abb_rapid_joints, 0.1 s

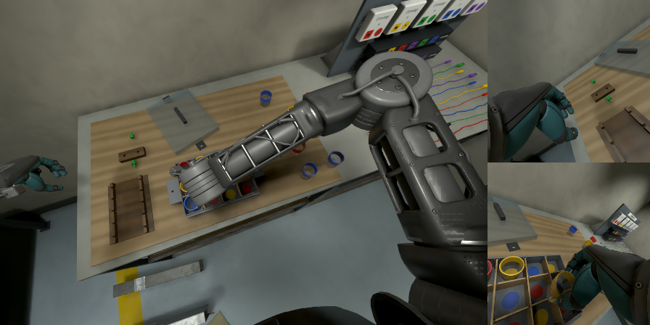R joints 97 18 -108 116 66 -103 144, 431 -47 157, 1 0 -100, 70 -71 0, 45, tips 15 15 124, 24 75 125, 7 75 125, -10 43 56. L joints 65 81 -68 109 67 -56 32, 546 420 200, 0 0 -100, -100 1 0, 27, tips 15 -26 124, 23 -68 125, 6 -68 125, -10 -40 66. Torso joints 415. Base. Camera 216 -20 696, 38 -14 -91, -34 -94 0
T_ROB_R: MoveAbsJ [96.6,17.8,-108.1,115.8,66.4,-102.9,143.5], vmax, fine, tool0;
T_ROB_R: g_MoveTo 44.9;
T_ROB_R: Set_thumb [15.2,15.2,124.4];
T_ROB_R: Set_index [23.9,75.0,125.1];
T_ROB_R: Set_middle [6.7,75.1,125.2];
T_ROB_R: Set_ring [-9.9,43.0,55.7];
T_ROB_L: MoveAbsJ [65.3,81.4,-68.3,108.5,67.3,-56.0,31.9], vmax, fine, tool0;
T_ROB_L: g_MoveTo 27.2;
T_ROB_L: Set_thumb [14.7,-25.7,124.2];
T_ROB_L: Set_index [23.4,-67.7,125.0];
T_ROB_L: Set_middle [6.2,-68.1,125.1];
T_ROB_L: Set_ring [-10.1,-40.1,65.9];
Set_torso [415.1];
Set_base [0.0,0.0,0.0];

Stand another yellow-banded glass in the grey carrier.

T_ROB_R: MoveAbsJ [97.0,13.5,-110.0,118.1,69.0,-103.0,150.4], vmax, fine, tool0;
T_ROB_R: g_MoveTo 30.2;
T_ROB_R: Set_thumb [16.0,30.4,122.3];
T_ROB_R: Set_index [22.6,68.4,124.1];
T_ROB_R: Set_middle [6.5,67.2,123.3];
T_ROB_R: Set_ring [-9.9,43.1,55.6];
T_ROB_L: MoveAbsJ [65.0,81.4,-68.5,108.5,66.9,-55.5,32.2], vmax, fine, tool0;
T_ROB_L: g_MoveTo 27.5;
T_ROB_L: Set_thumb [14.8,-25.4,124.3];
T_ROB_L: Set_ring [-10.2,-40.1,66.0];
Set_torso [418.6];
